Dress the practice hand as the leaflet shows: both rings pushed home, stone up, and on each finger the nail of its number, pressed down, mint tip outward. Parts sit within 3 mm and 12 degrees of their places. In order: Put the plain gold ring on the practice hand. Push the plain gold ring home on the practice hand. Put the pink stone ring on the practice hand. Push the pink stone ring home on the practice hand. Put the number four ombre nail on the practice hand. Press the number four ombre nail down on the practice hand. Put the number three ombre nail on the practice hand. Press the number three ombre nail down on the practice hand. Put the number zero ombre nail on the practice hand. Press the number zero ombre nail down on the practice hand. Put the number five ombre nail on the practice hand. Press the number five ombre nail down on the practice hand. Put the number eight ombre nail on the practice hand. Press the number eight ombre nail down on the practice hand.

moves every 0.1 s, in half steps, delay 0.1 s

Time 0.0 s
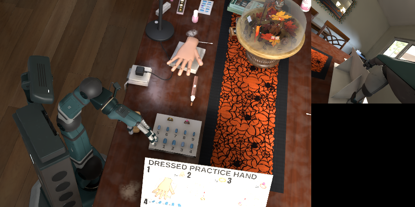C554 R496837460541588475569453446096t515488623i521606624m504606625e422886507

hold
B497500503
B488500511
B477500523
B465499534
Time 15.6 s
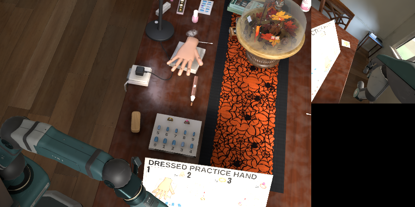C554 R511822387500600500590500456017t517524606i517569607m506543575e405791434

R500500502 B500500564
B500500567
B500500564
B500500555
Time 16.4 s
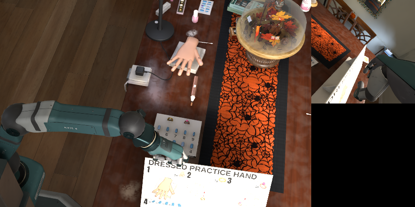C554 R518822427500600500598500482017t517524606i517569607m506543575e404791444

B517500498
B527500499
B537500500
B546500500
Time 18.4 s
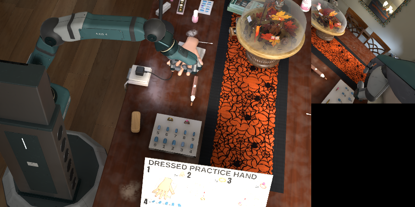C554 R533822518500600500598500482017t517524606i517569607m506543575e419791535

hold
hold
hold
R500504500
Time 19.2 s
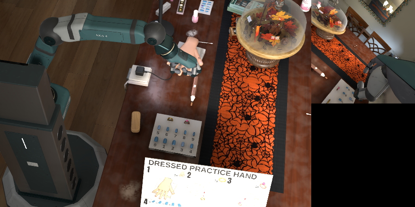C554 R533832517500600500598500482017t517524606i517569607m506543575e418790535

R501604490500502500500
R499606490500504500500
R499608492
R501608492500502498500
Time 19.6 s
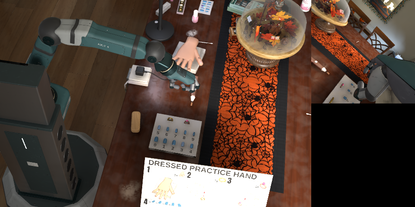C554 R533855515500600501598500480017t517524606i517569607m506543575e418790534

R501604492
R501596494500502500500
R499582496
R498570498
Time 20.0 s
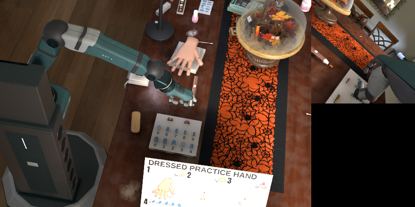C554 R534876514500600501598500479017t517524606i517569607m506543575e423793533

R498556500
R500542500
R500524500
hold
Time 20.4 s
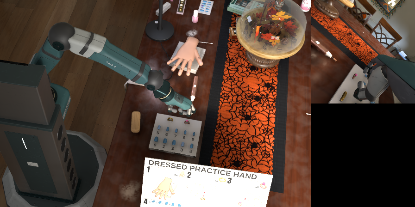C554 R533885514500600501598500479017t517524606i517569607m506543575e426794532

hold
hold
hold
R485516504
R471534506498498500500
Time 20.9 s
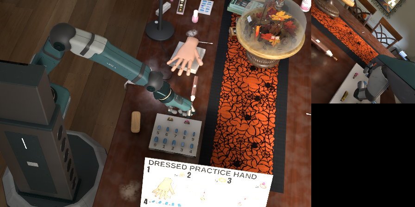C554 R533886514500600501598500479017t517524606i517569607m506543575e426794532

R462542509
R460542509498498502500
R469542508498498502500
R479538505
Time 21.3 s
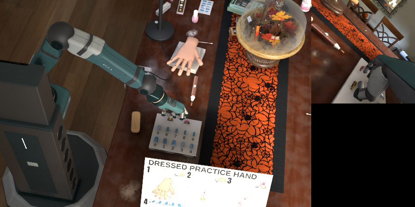C554 R525896516500600499598500481017t517524606i517569607m506543575e424793533

R490532503
R496524501500500500500
hold
R500504500
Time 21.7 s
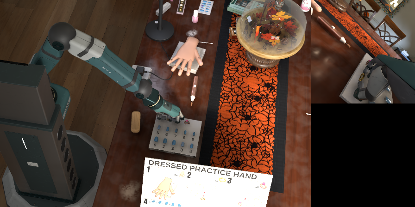C554 R523901516500600499598500481017t517524606i517569607m506543575e426794532

hold
hold
Rt501505500i500496500
hold
hold
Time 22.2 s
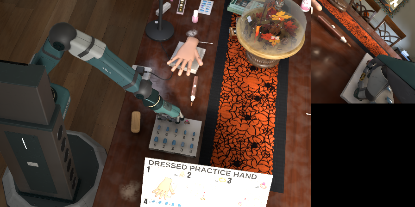C554 R523901516500600499598500481013t517527606i517567607m506543575e426794532

Ri500496500
Ri500496501
Rt500497500
Rt500499500i500500499m500500499
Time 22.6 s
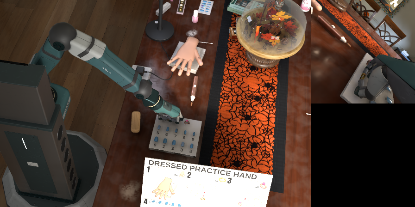C554 R523901516500600499598500481010t518528606i518563608m506543575e426794532

Rt500500499i500500499m500500497
R500500500t500503499i500498499
R500498500i500498500m500500497
R500494500t500502500m500500497
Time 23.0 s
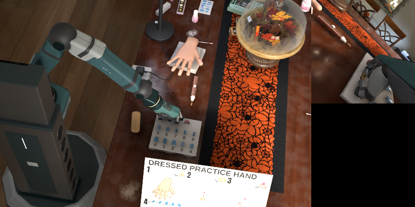C554 R523901516500600499598500481009t517529606i518563607m506543572e426794532

R500490500
R500486500i500498499m500500498
R500482500
R500484500
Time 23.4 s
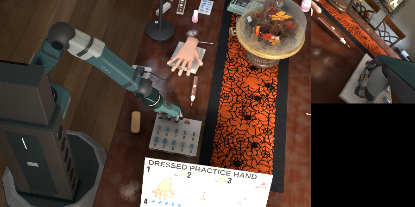C554 R523897516500600499598500481009t517529606i518563607m506543569e424793533

hold
R500498500
hold
hold
R500486500
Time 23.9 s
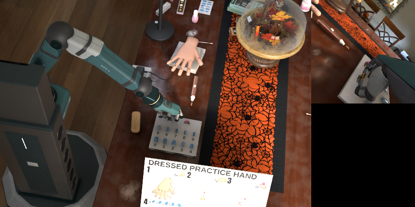C554 R523897516500600499598500481009t518529606i518563607m506543569e424793533

R500470500
R500456500
R500446502
R505428507502500502500
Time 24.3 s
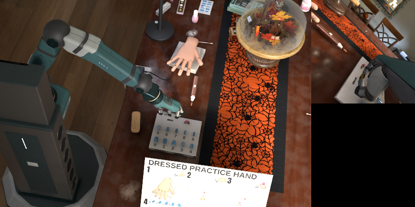C554 R523886516500600500598500481009t518529606i518563607m506543569e420791534

R510418516503500506500
R525432540508500515500
R539454566513500522500
R547478583514502528500
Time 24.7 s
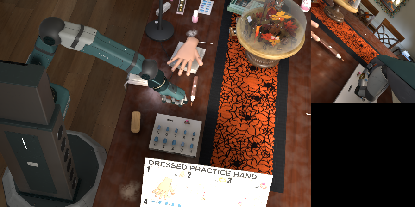C554 R528874525490599505598511481009t518529606i518563607m506543569e421791535

R546494591514502530500
R543502597512502530500
R539504598510502530500
R531508593506504527500
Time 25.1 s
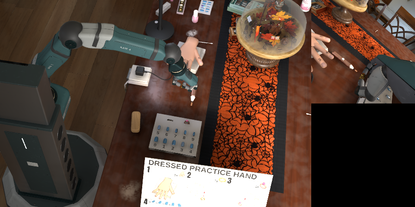C554 R536873544468594514592534481009t518529606i518563607m506543569e438801540

R525516584505504525500
R517528565501502520500
R512540546500502512500
R505542525501502506500
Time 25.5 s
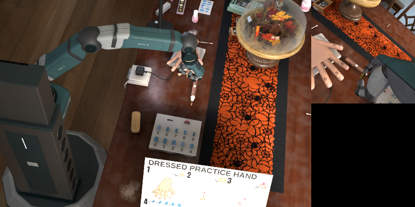C554 R540880559455588517585548480009t518529606i518563607m506543569e449811545

R501536510
R500522502
hold
hold
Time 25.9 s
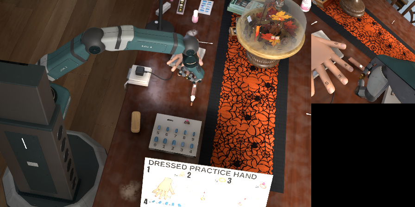C554 R540884560454587517585548480009t518529606i518563607m506543569e451813546

hold
R501514504500494500500
R505526509498490498500
R506528517498490498500
R503520521500492498500
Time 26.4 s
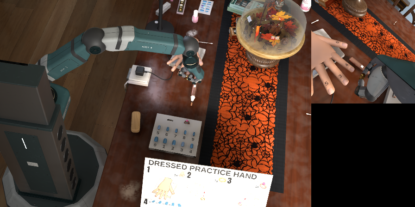C554 R541888562454588514587548484009t518529606i518563607m506543569e452814547

R503510519
R502504516
R501500510
hold
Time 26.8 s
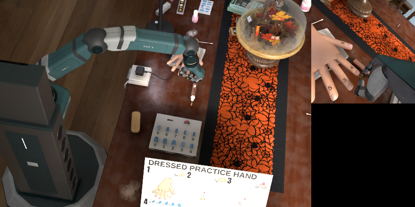C554 R541889565454588513587547486009t518529606i518563607m506543569e452815548

hold
hold
R501500504
R501500508
R503500510
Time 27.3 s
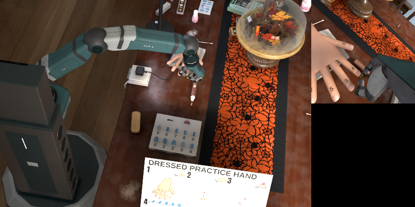C554 R542889565455588513587547486009t518529606i518563607m506543569e452815548

R503500510
R503500510
R500500512
R500500512
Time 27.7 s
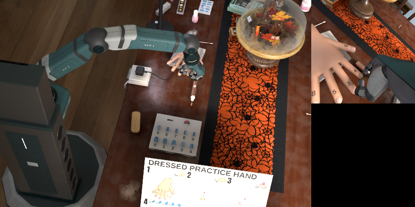C554 R542889568454588513587547486009t518529606i518563607m506543569e453816549

R502500512
R502500512
R502498512500500500500
R500498512
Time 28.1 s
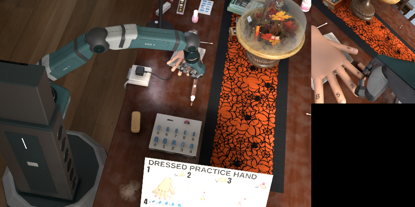C554 R542889570454588514587547486009t518529606i518563607m506543569e454817551

R501500510
R501500510
R501500508
hold
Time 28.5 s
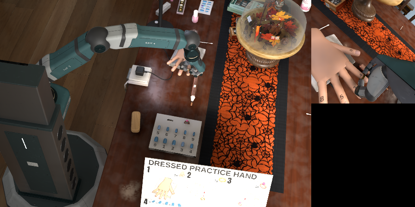C554 R543889573454588514587547486009t518529606i518563607m506543569e454817551

R500500500
hold
Ri500498500
Ri500499500
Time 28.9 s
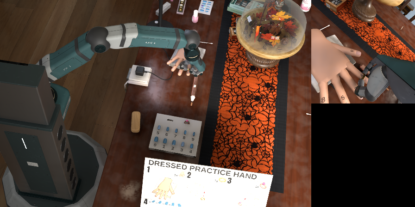C554 R543889573454588514587547486009t518529606i518563607m506543569e454817551

Rt500499500i500501500
Rt500497500i500503499
Rt500495501i500504499
Rt500497500
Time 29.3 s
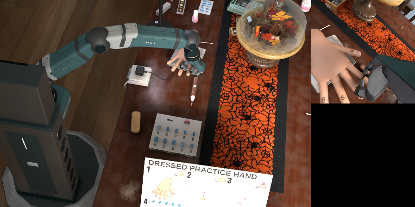C554 R543889573454588514587547486011t517528606i518565607m506543569e454817551

Rm500500502
Ri500501501m500500504
Ri499501501m500500504
R502496498m500500503
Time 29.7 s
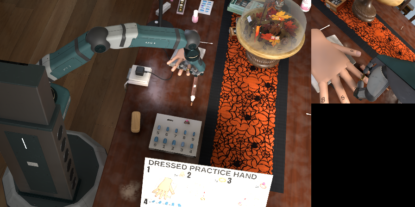C554 R543889573454588514587547486015t518525606i518568607m506543571e454817551

R505490495500502500500m500500502
R507482493
R509476493
R511468493
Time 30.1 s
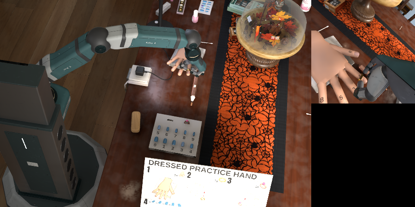C554 R544886572454588514587547485015t518525606i517568608m506543574e455818551

R513464494500502500500
R511466493
R509474495
R505484497
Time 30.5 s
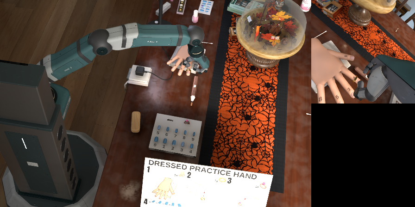C554 R546879570455588515587547485015t518525606i517568608m506543574e456820550

hold
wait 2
Rt500500501i500501502
Rt500495508i498508510
Rt500483516i498521516
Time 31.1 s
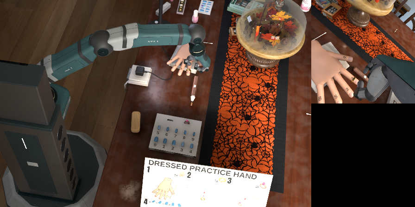C554 R547878570455588514587547485017t518525608i517570611m506543574e457821550

Rt500472516i499528514
Rt500470510i500528506
Rt499477502
Rt498488499
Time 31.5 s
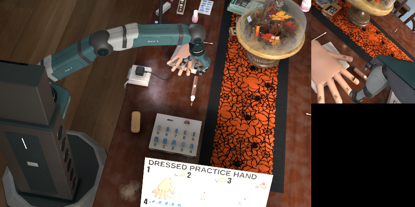C554 R547878570455588514587547485062t518496625i515602625m506543574e457821550

hold
hold
R500502500500502500500t499510501i500490501
R500506500t499511501i500489501
R498508498500502500500t499514501i500487501
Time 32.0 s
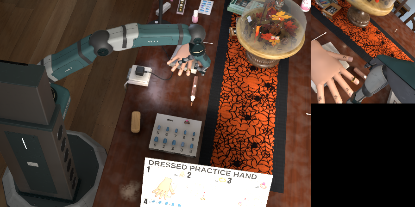C554 R547879570455588515587547484059t515496624i515597625m506543574e457821550

R498508498500504500500t500511500i500487500
R500508498t500512500i500487500
R500508498500502500500t500512500i500488500
R498508498500502500500t500512500i500488500
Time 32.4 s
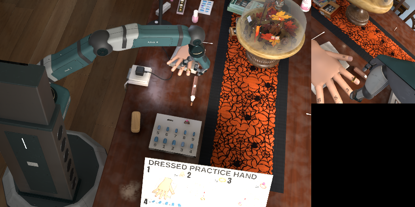C554 R547880570455588516586547483041t515508625i515583625m506543574e456820550

R498506500500502500500t500511500i500488500
R500504500t500509500i500488500
Rt500509500i500488500
Rt500509500i500488500
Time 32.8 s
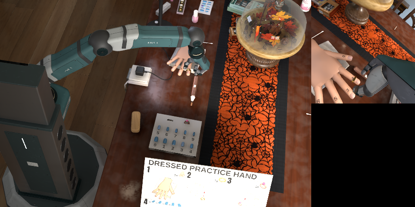C554 R546881570455588517586548482022t515520625i515570625m506543574e456820550

Rt500511500i500492500
Rt500511500i500494500
Rt500504499i501495499
Rt501511497i502486496m500500498
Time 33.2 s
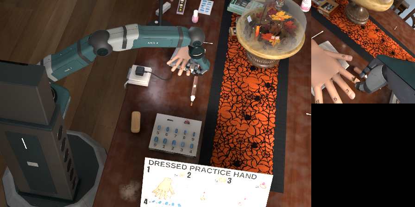C554 R546881570455588517586548482005t515532625i516560626m506543574e456820550

Rt500503499i500496499m500501500
Rt501511497i502491497m500500498
Rt500499501i499507502m500500501
Rt500502500i500499500
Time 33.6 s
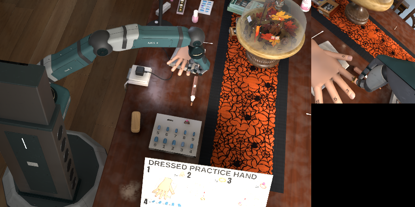C554 R546881570455588517586548482000t516539623i517551623m506544573e456820550

Rt499495502i498506502
Rt499498501i499504501m500500501
hold
hold
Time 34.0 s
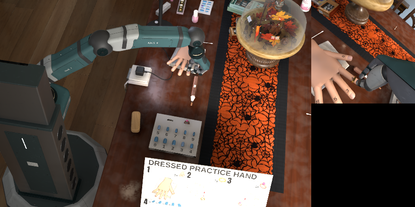C554 R546881570455588517586548482000t515536624i516557625m506543574e456820550

hold
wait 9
R496508501
R492514501
R492514501
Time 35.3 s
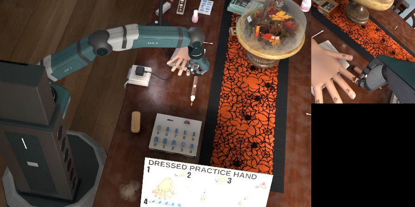C554 R545883570455588517586548482000t515536624i516558625m506543574e456819550

R494510503
R497506510
R500502514
R503500519
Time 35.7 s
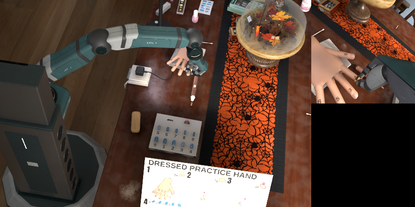C554 R545884571455588517586548482000t514536624i516559626m506543574e455819551

R503500519t501500500
R503500519500502500500
R503500519
R503500519500500500500t502501500i500499500
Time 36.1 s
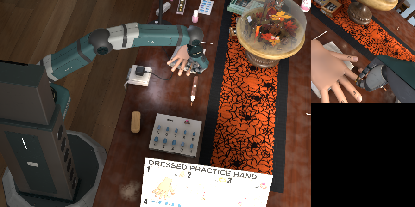C554 R546884575455588517586548481001t514535624i516559626m506543574e456821552

R501500518
R501500518
R501502518
R501502510500500500500t501501500
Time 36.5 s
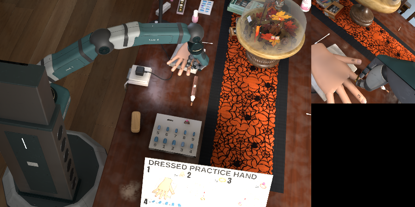C554 R546884579455587518586548482001t515535625i516559626m506543574e457822554

hold
R500500502
Ri500498499
hold
R501498496
R501496492500502500500
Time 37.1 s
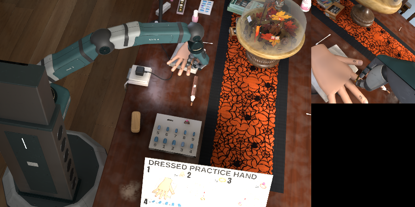C554 R546884579455587518586548482001t515535625i516559625m506543574e457823554

R504490488t501502499
R506482487500502500500i500499500
R504470488500502500500t499500500i500501501
R501462492t499493500i499507500
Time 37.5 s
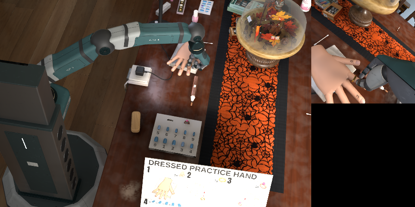C554 R547880577455587518586548481000t516537624i516557625m506543574e458823553

R504462503501502494500
R508468513504502488500
R511478524505500480500
R516488531506500475500
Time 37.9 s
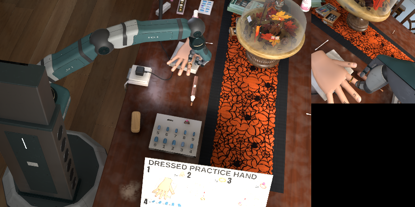C554 R549874578461590520588543480008t515530624i515563625m506543574e455819553

R517492535508502471500
R517496537508502471500
R515498536510500473500
R516498532510500475500
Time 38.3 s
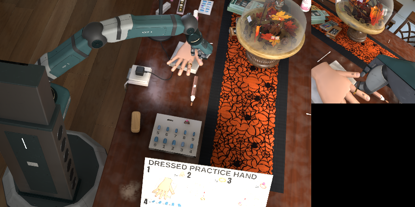C554 R553873586480595525595525482009t515530624i515564625m506543574e449812555

R512498528509500477500
R509500523507500481500
R507500521506500485500
R506500515506500489500
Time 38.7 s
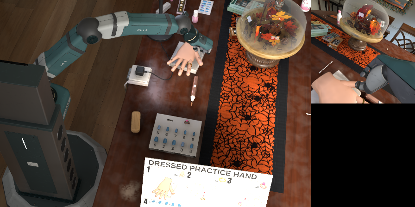C554 R557873592495595531598510483009t515530624i515564625m506543574e445809555

R503500508503500492500
hold
hold
hold
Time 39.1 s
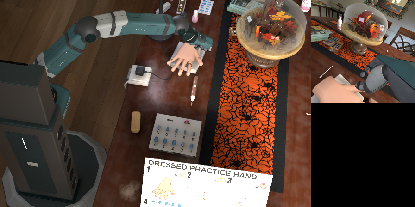C554 R557873593499595532598507483009t515530624i515564625m506543574e444808556

B497500499
B489500496
B476500492
B464500487
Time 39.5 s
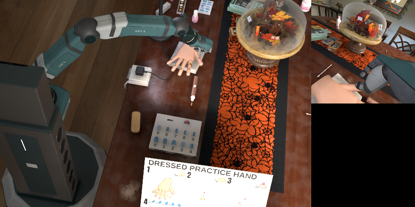C554 R557873587499595532598507482009t515530624i515564625m506543574e444808550

B453501483
R500498500 B445501480
B439501480
R500500500 B436501478
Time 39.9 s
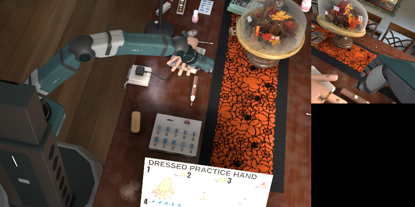C554 R556873555501595532597507477009t515530624i515564625m506543574e441808525

B435501477
R500500500 B437501478
B441501479
B449501481
